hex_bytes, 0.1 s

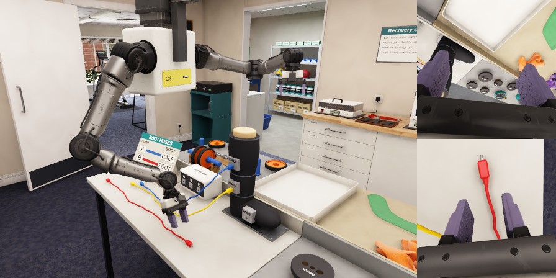R -115 639 929, 30 90 -33, -74 0 -67, 42. L 414 182 1346, 4 100 -9, 94 -7 -32, 94. Base. Camera 1517, 0 30 95, 100 0 0

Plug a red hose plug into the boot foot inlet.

822801843800800800A9E800800800800800800000800800800
